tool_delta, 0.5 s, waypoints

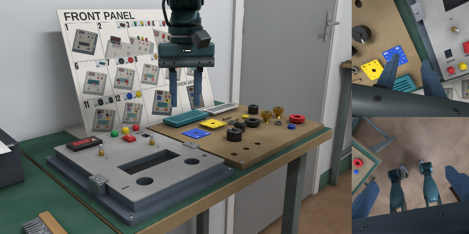R 527 -1 836, 0 100 0, 99 0 15, 110. L 18 178 682, 0 100 0, -100 0 -9, 37. Base. Camera 269, 0 30 95, 100 1 0

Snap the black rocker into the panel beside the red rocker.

R500500500 L470399520501500563500 B500500500
